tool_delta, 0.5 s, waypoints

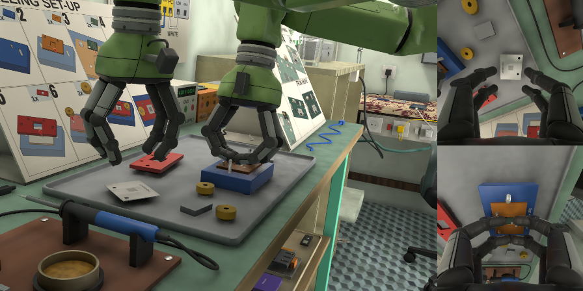R 45 189 647, -8 98 -18, 92 0 -40, 10, tips 18 -13 131, 18 12 131, -18 8 130, -18 -8 130. L -100 155 564, 0 100 0, -82 0 -57, 45, tips 18 31 146, 18 -30 146, -18 -30 146, -18 30 146. Base. Camera 222, 2 24 97, 100 -8 0

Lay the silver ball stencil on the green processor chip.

R500500500500500500511t500495500i500506500m500508500r500491500 L500500500500500500501t500500500i500500500m500500500r500500500 B500500500
